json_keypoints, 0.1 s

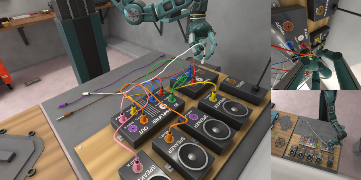R 589 171 150, 60 -50 -62, 48 -39 78, 19, tips 0 29 104, 10 6 150, -11 6 150. Base. Camera 851 -366 436, -63 48 -61, 65 76 -8
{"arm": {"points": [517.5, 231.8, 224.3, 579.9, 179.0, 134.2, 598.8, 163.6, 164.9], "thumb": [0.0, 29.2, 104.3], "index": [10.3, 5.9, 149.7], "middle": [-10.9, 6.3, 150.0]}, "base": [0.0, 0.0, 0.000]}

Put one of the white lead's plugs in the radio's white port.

{"arm": {"points": [518.0, 231.0, 213.2, 583.7, 175.2, 128.9, 595.6, 165.6, 148.0], "index": [-1.7, -0.5, 142.3], "middle": [1.2, 0.2, 143.2]}, "base": [-0.1, 0.0, 0.000]}
